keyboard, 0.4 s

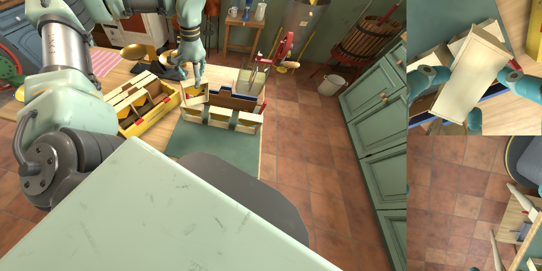R 530 264 -88, 0 100 0, -85 0 53, 142, tips 0 -82 147, 71 41 147, -71 41 147. L -40 353 472, 0 100 -1, -98 1 18, 56, tips 0 36 147, 32 -19 147, -31 -17 146. Base. Head 32 59. Camera 1401, 0 86 51, 100 0 0

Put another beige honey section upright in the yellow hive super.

L> a78 w50 q11 x15
